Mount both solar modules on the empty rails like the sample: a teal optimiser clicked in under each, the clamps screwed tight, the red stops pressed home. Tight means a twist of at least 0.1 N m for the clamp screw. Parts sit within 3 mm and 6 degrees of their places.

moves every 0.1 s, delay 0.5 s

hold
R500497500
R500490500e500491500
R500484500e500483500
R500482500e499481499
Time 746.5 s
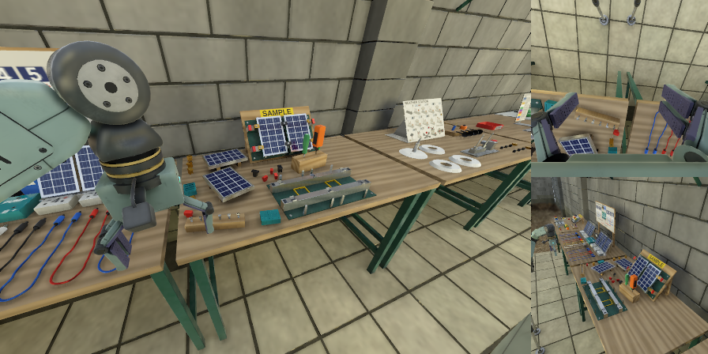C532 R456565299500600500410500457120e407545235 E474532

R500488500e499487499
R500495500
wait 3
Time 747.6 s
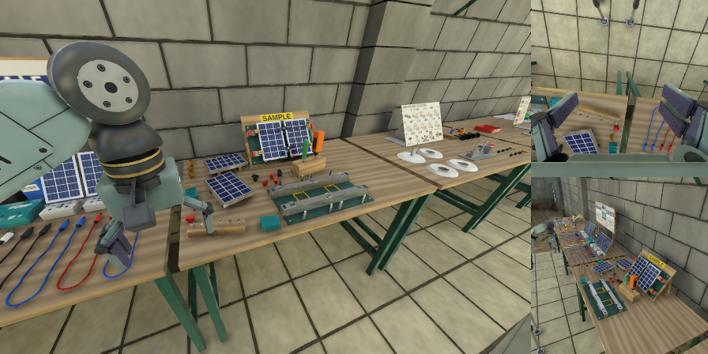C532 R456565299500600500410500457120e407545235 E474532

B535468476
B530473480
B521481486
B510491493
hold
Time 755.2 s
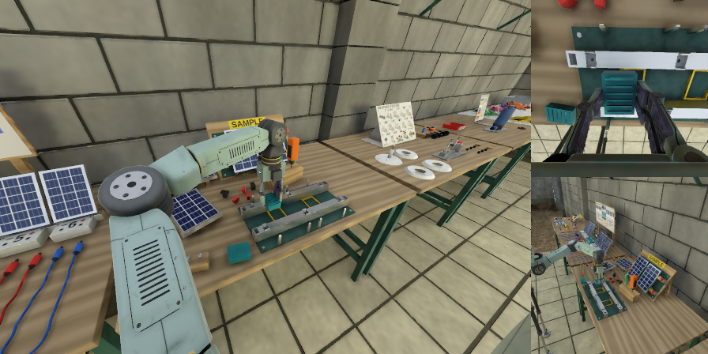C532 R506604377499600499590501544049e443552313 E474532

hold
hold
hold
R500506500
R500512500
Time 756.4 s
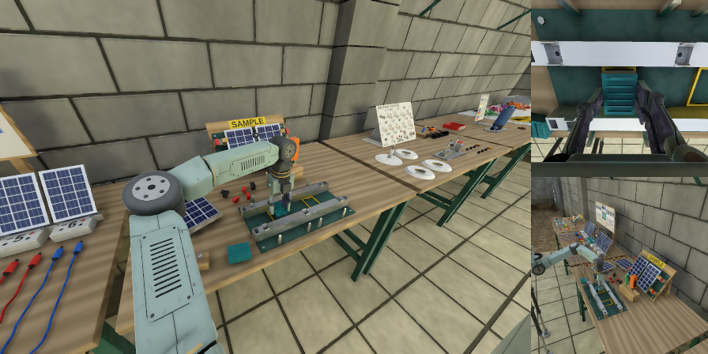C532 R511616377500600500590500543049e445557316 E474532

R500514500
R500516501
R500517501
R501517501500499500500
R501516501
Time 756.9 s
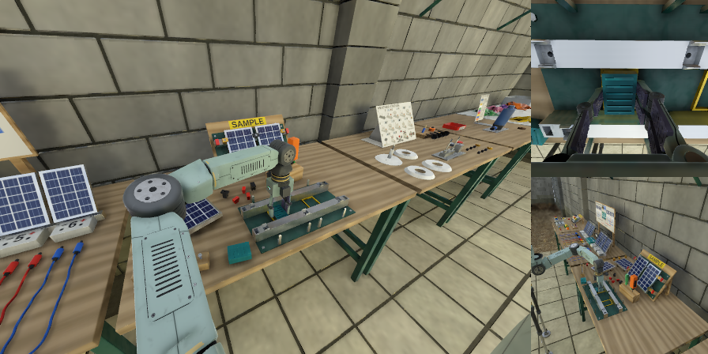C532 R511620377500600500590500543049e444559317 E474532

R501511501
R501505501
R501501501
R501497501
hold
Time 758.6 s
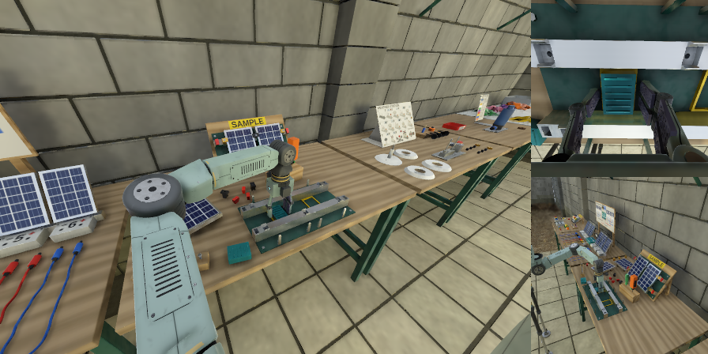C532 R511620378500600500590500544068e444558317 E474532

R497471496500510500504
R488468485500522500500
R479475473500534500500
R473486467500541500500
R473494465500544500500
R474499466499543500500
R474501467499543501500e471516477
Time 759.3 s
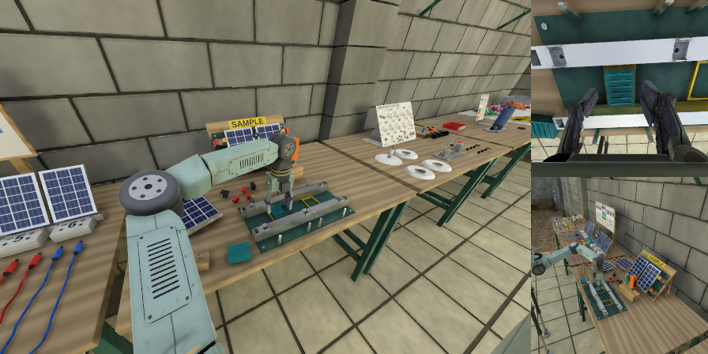C532 R510612376500600500594500534072e444556316 E474532

R474501467499544501500e472518476
R474501466499544500500e473517473
R473502464499543500500e474504465
R473503464499541500500e475502462
R475506467499536500500e478508466
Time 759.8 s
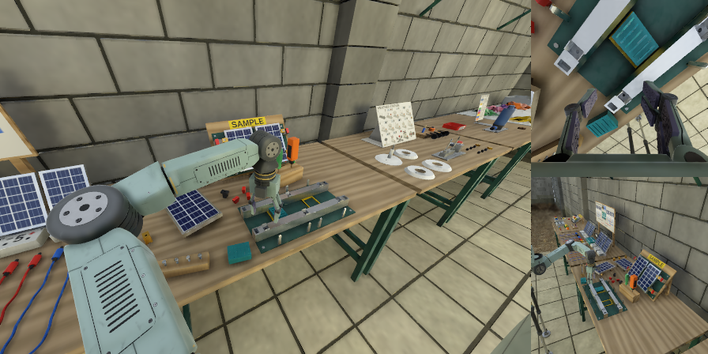C532 R497606359500600501592500460072e428556303 E474532

R481509475499527500500e484508473
R490508486499515500500e493500484
Re499497495
hold
hold
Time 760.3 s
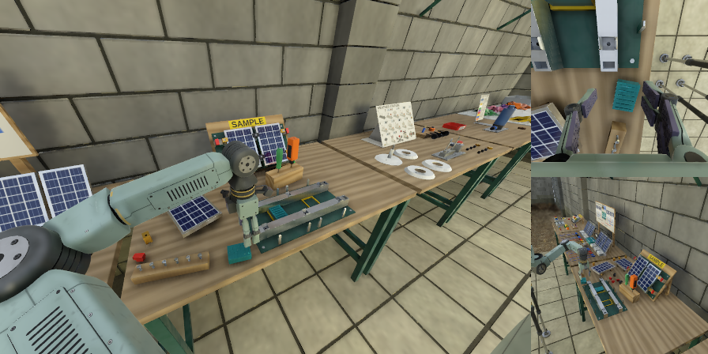C532 R482607340500600501536501407072e413561287 E474532

R499500500
hold
hold
hold
R498515500500496501500
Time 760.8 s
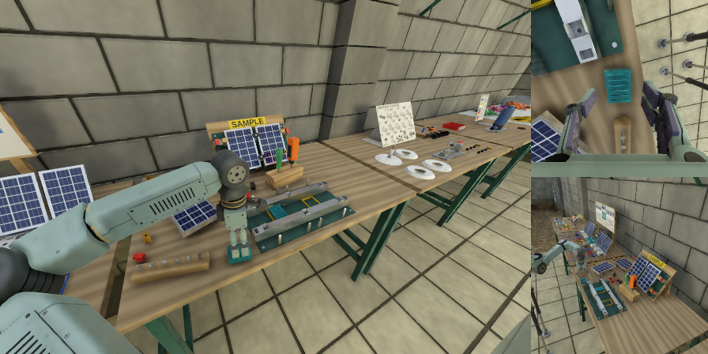C532 R478610335501600500518500402072e409563279 E474532

R496529500500493501500
R496528500500494501500
R498519500500498500467
R500510500
hold
R500501500
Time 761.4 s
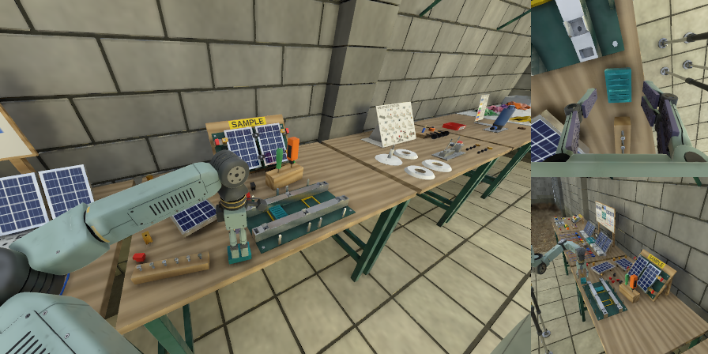C532 R478612335500600500520500402072e409563279 E474532

hold
R500500500
hold
hold
hold
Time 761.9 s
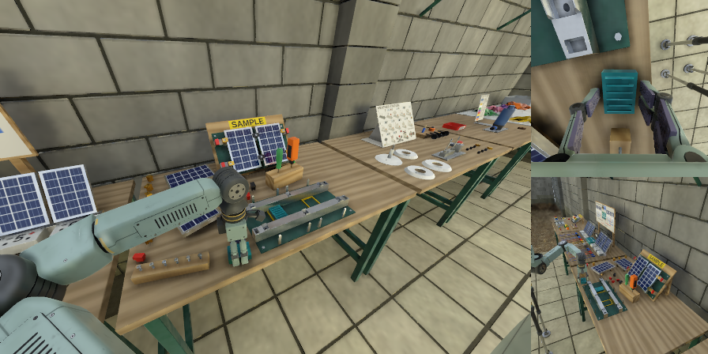C532 R477621335500600500525500403060e408567278 E474532

R501486501500502500500
R504471504500505500500
R515464513500511500500
R528465524500517501500
R540475534500521501500
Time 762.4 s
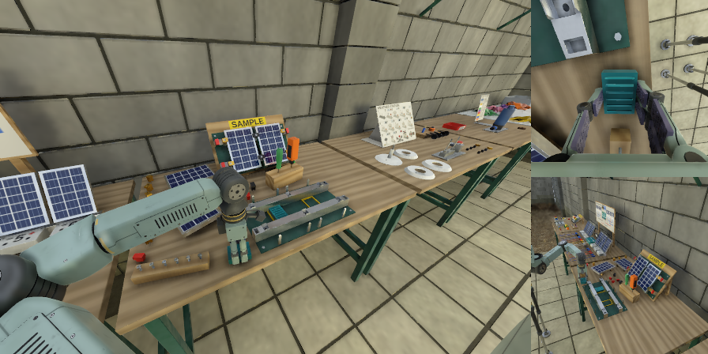C532 R477621335500600500525500403049e408567278 E474532

R546486539500524500500
R547495541501525500500
R548499541501526499500
R550501542501527499500
R549501541501527500500
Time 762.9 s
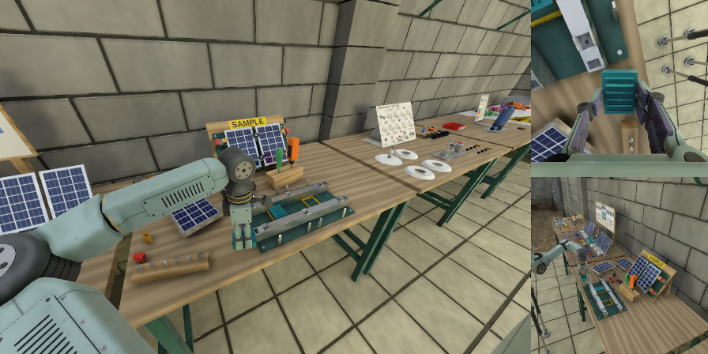C532 R483608341499600500510500400049e413561286 E474532

R549501542502527500500
R549501542502527499500
R549501542501527499500
R547502541501525500500
R548507541501523500500
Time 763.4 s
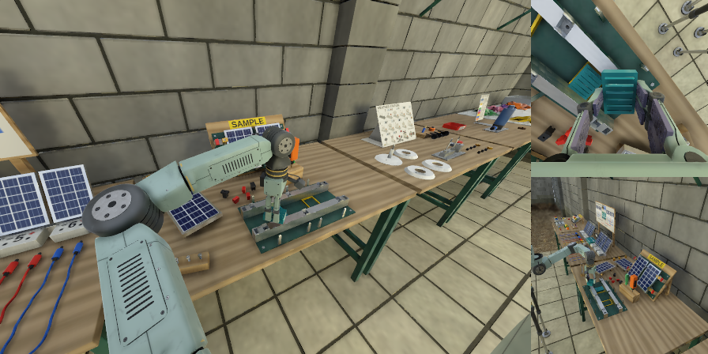C532 R509604362499600499464499407049e436560312 E474532

R544513538502520500500
R531518527502515500500
R517520516502510500500
R505514508501505500500
R501507503501502500500
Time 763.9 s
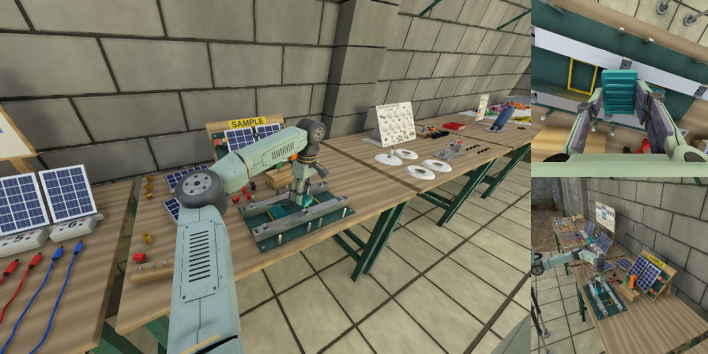C532 R535604383500600499424499435049e467562327 E474532

R500502501
hold
hold
hold
hold
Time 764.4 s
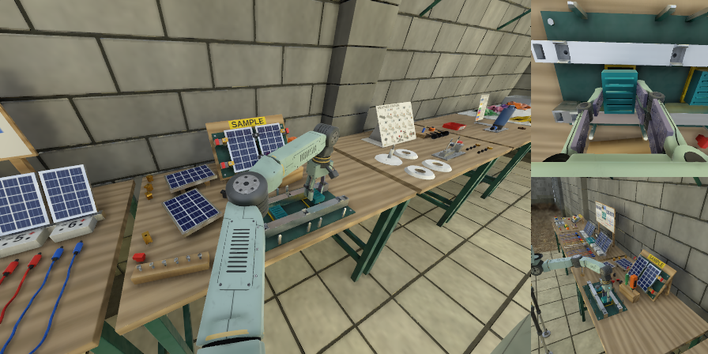C532 R550612395500600500410500456049e488566331 E474532

R499502500499501499500
R498504499498502499500
R498507499
R499509500
R500509500
R500508500
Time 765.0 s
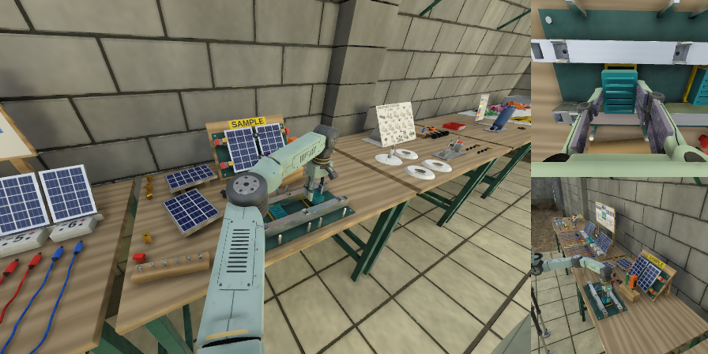C532 R550613396500600501410500456049e488566331 E474532

R500506500
R500505500
R500507500
R500509500
R499511500
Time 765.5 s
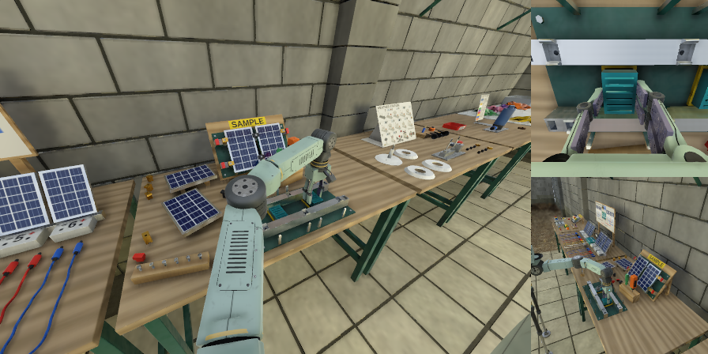C532 R549617396500600499409500458049e487568331 E474532

R499514500
R499517500
R500518500
hold
R499517500
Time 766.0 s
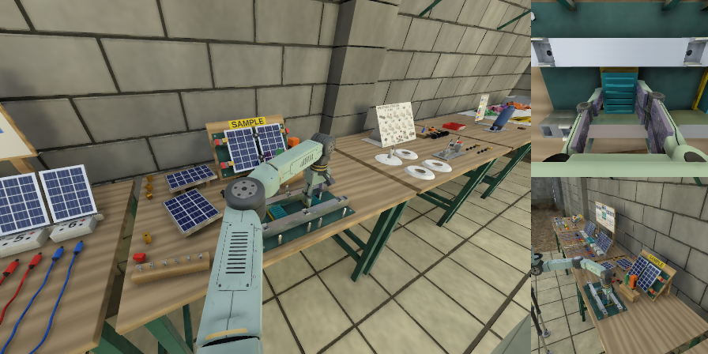C532 R549620396500600500409500458049e486570332 E474532

R499511500
R499506500
R499501500
R499498500
R499497500
hold
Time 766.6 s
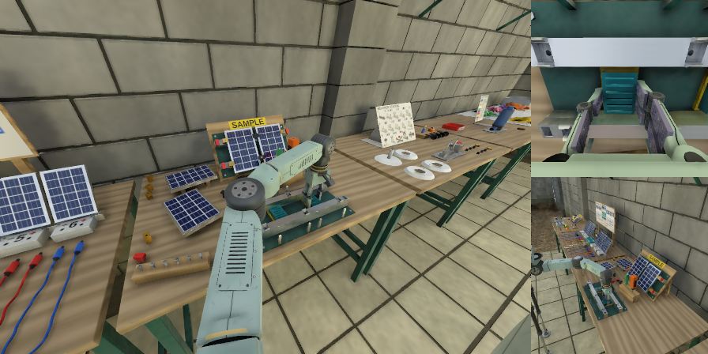C532 R549620396500600500409501458049e486571332 E474532

hold
R499498500499500500519
R499499500
hold
hold
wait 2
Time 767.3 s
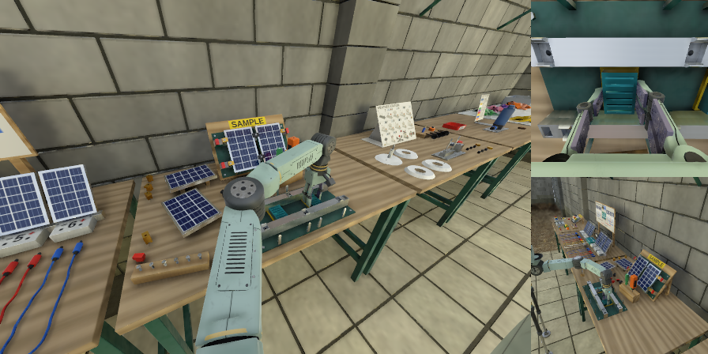C532 R549620396500600500409501458049e486570332 E474532

hold
hold
R502488500499500497500
R505477500498499493479
R512474501496497480500
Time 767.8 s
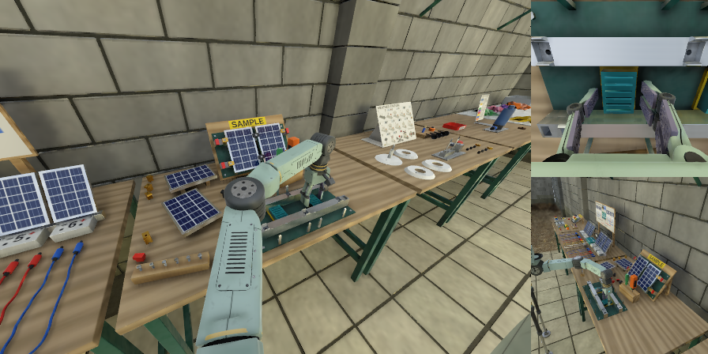C532 R549620396501600499409500458068e486570332 E474532

R519477504494494468500
R519474509493491462500
R517465514493488460500
R510456519494485461500
R502450525495482461500
R491445531495480462500
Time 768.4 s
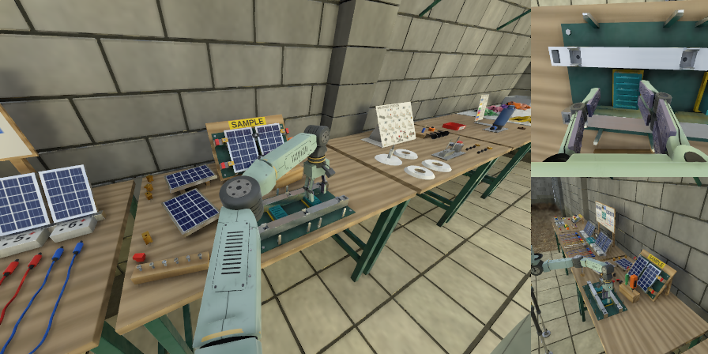C532 R553611396520598495412516455058e484569332 E474532

R480443536494479464500
R470445538494479467500
R462448540495478469500
R455452540494478471500
R449457538494478473500
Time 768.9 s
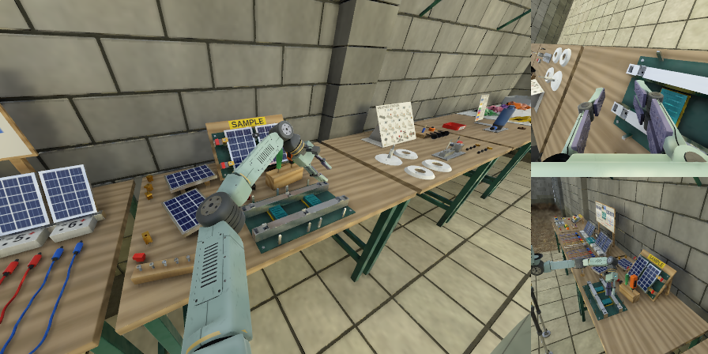C532 R558589406580561500456559432047e470581331 E474532

R442463537493478475500
R439468534493479477500
R435474532492479478500
R432479529492479479500
R429485527492480480500
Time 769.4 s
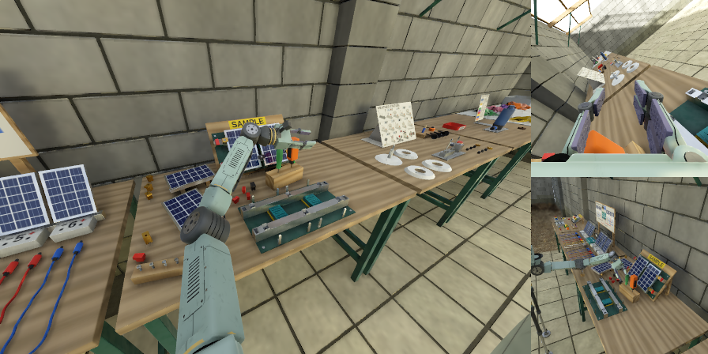C532 R540562426594512531519557420047e460589327 E474532

R429490523491481481500
R427495520490481481500
R426499516490481481500
R425505512489482481500
R424510509489482481500
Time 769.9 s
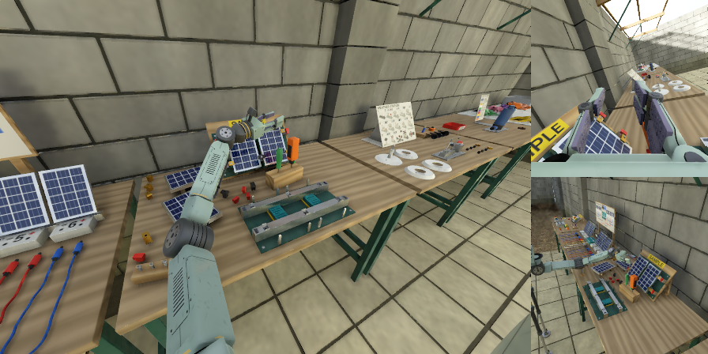C532 R506547443574484565566528431047e450594323 E474532

R425514505488483482500
R427519502487484482500
R431523498487485482500
R433527494486485482500
R433531489485486481500
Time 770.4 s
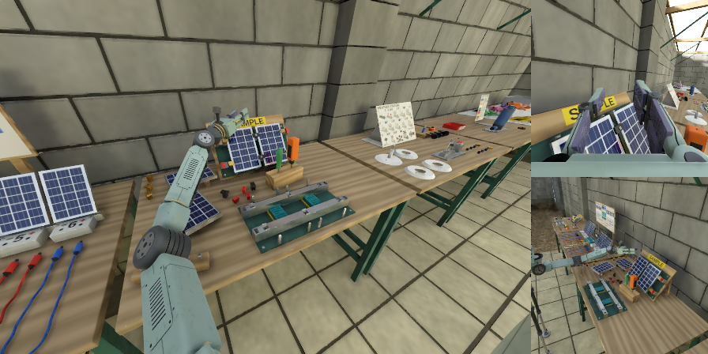C532 R466546453542479588589489456047e437593316 E474532

R431535484484486479500
R436542480483487478500
R441543475482487478500
R448546470482489477500
R454548465482490476500
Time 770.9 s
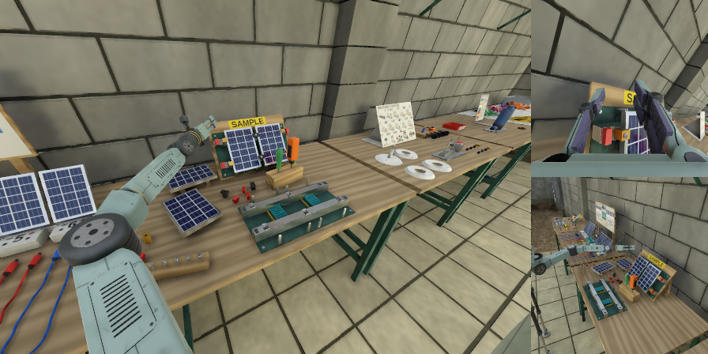C532 R430558452510493599587453488047e423572302 E474532

R463552460481492474500
R469550455481494473500
R479547453482496472500
R488543453484498472500
R496534463488500478500e486511482
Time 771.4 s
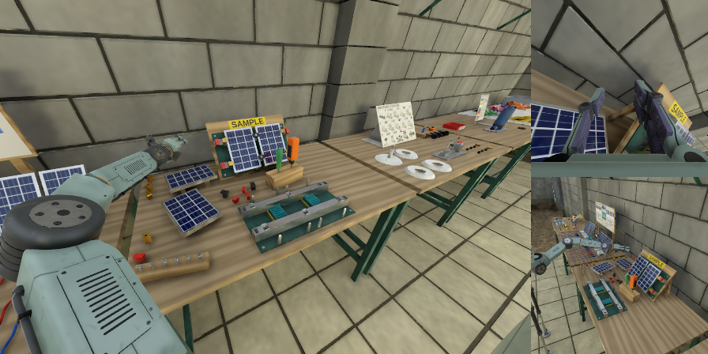C532 R397580439491524597560423524047e421553293 E474532

R500525474492501485500
R502513488496501492500
R502504497
hold
hold
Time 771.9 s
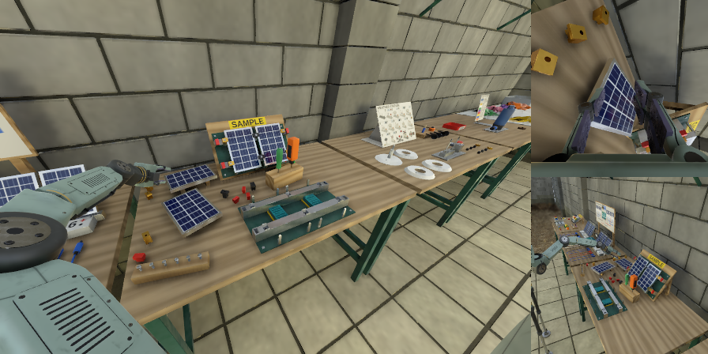C532 R384605415503555583515417554047e415552283 E474532

hold
R501507508499500500500
R502514515499501499500
R504517520
R503515520
R502510515
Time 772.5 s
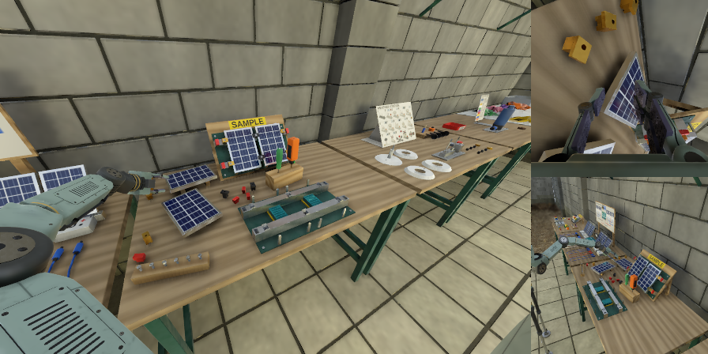C532 R384610410509559581507419558047e412555279 E474532

R501506509
R500503504
hold
hold
R500500500500500500461
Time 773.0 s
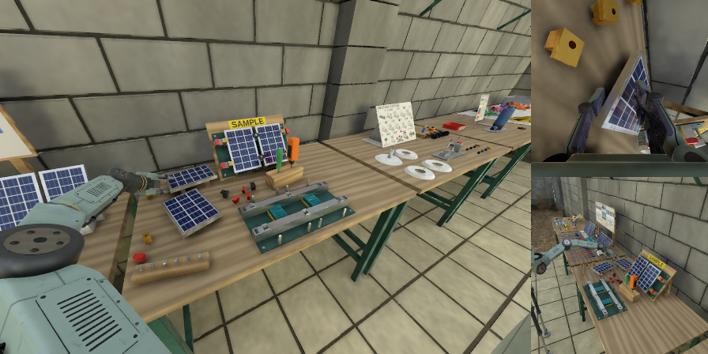C532 R386616418511559580507419559047e414562287 E474532

hold
hold
hold
hold
hold
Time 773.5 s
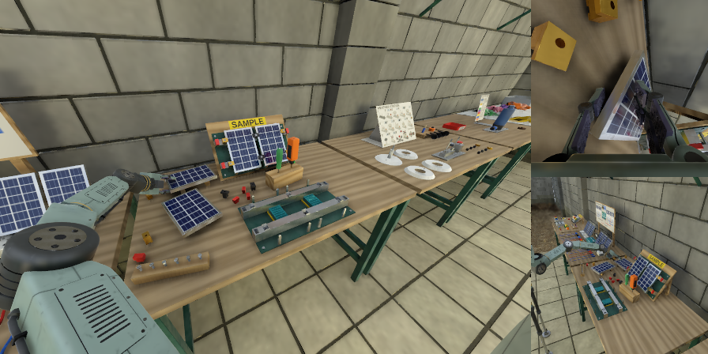C532 R386618420511559580507419559047e415564290 E474532

hold
hold
hold
hold
hold
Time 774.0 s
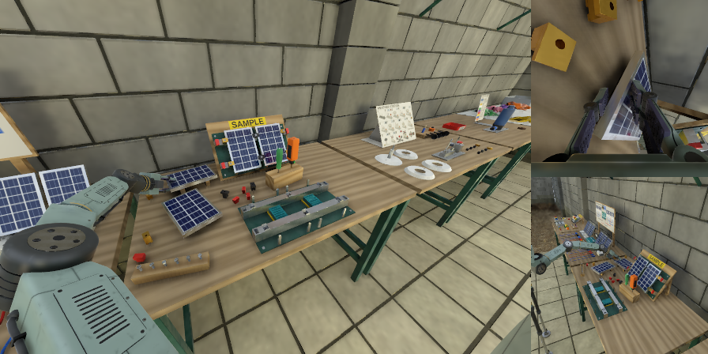C532 R386618420511558580507419558035e415564290 E474532

hold
hold
R502497501504500501500
R502489502513500500500
R501484501517500499500
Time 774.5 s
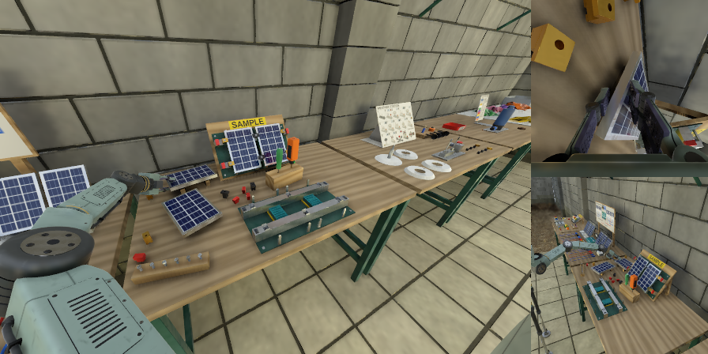C532 R386617420511556582506417556032e414565289 E474532

R501481502519501499500
R502476502524501499500
R500471500527500498500
R495463493522496498500
R492458484515492499500
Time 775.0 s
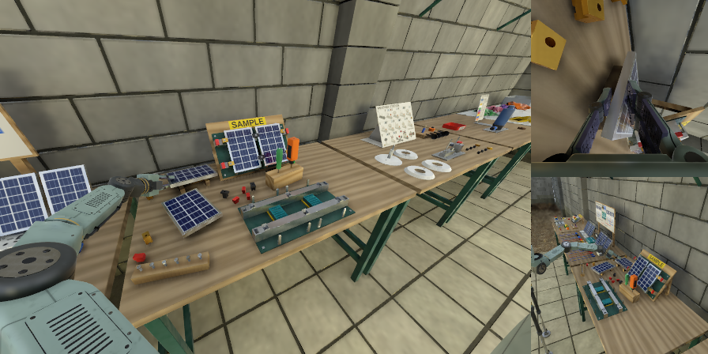C532 R386613421511542590504409542023e410568284 E474532

R490452475508486500500
R488448469503481499500
R487446466502479499500
R487445465502476499500
R486448466501476499500
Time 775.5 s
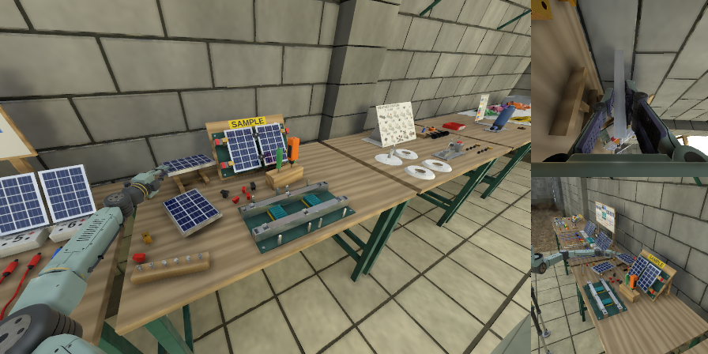C532 R385598419509504600500400504017e405593272 E474532

R486447465501476499500e513441485
R482449463502477500500e509467486
R477452461502478500500e501494486
R468465459502480500500e496508485
R459477457503480500500e493518487
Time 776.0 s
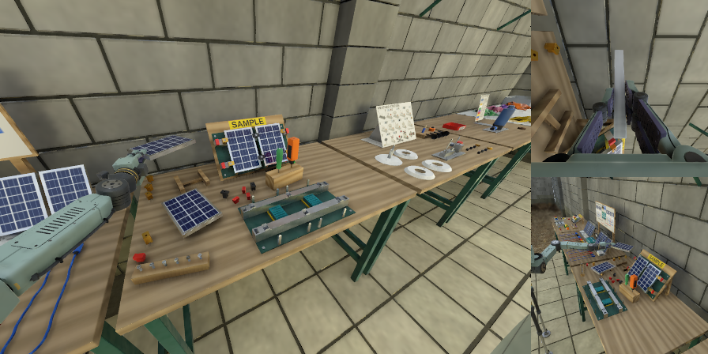C532 R378571402468499595500400499017e401570255 E474532

R453489457503478501500e493519493
R447501457502475501500e496512500
R447507459502474501500e498507508
R449509461502473501500e498508513
R452510463501476501500e498508514
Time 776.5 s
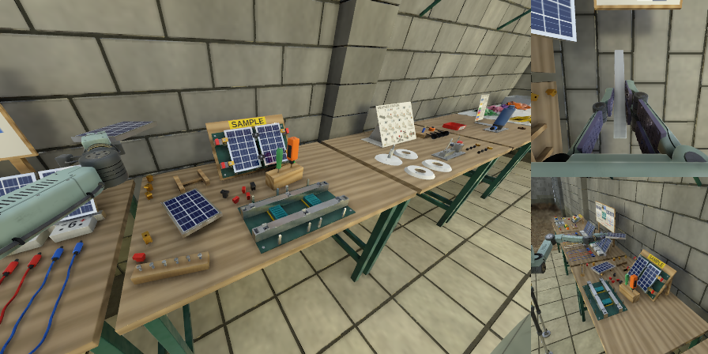C532 R366549381433501574500400501017e405551246 E474532

R457508466501480501500e498508511
R467506474502486501500e499505506
R480503485502492501500e499504505
R491501494
hold
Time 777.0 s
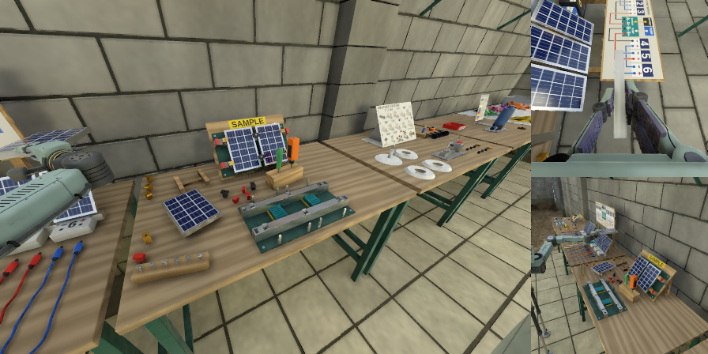C532 R339551359406500535500400500017e403556247 E474532

hold
R500498500501500502500
hold
hold
hold
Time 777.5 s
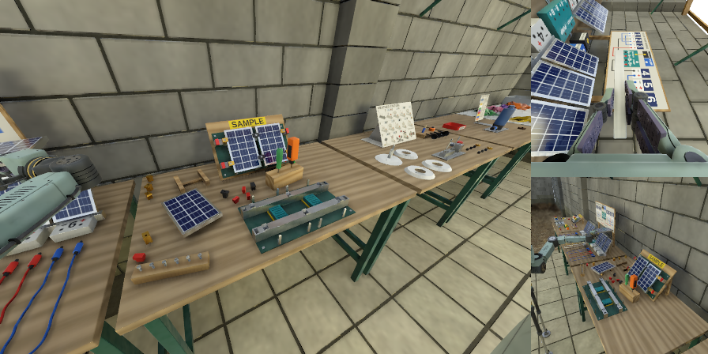C532 R327554350401500517500400500017e403558251 E474532

B498498496
B495495488
R501498500501500502500 B491490478
B487486469
B483482461
B480478454
B478476448
